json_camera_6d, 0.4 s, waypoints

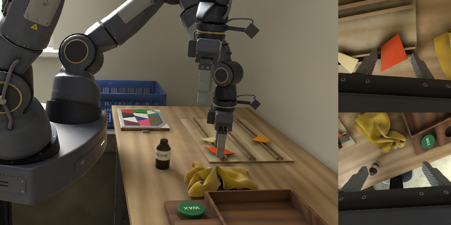R 81 -46 884, -7 96 28, -17 26 -95, 110. L 148 106 1160, -7 96 28, -7 28 -96, 68. Base. Camera 1244, 7 -96 -28
{"right": {"position": [0.081, -0.046, 0.884], "rotation": [0.983, 0.115, -0.146, -0.172, 0.264, -0.949], "gripper": 0.110}, "left": {"position": [0.148, 0.106, 1.160], "rotation": [0.995, 0.087, -0.044, -0.067, 0.275, -0.959], "gripper": 0.068}, "base": [0.000, 0.000, 0.000]}

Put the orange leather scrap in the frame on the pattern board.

{"right": {"position": [0.080, -0.046, 0.885], "rotation": [0.983, 0.114, -0.146, -0.172, 0.264, -0.949], "gripper": 0.110}, "left": {"position": [0.148, 0.106, 1.161], "rotation": [0.995, 0.087, -0.045, -0.067, 0.275, -0.959], "gripper": 0.053}, "base": [0.000, 0.000, -0.001]}
